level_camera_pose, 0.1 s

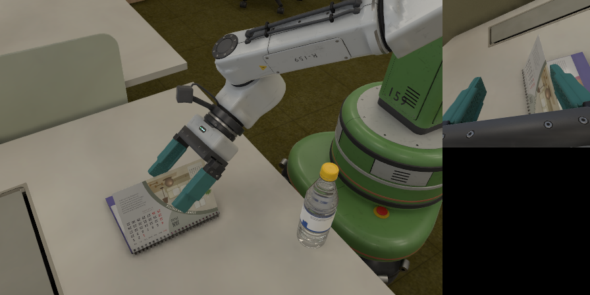R -81 513 446, -65 56 -51, -49 21 85, 94. Camera 635, 1 69 72, 100 -1 0
R480628362435556449451521585094

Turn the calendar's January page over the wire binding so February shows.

R480629360435559452450515585094
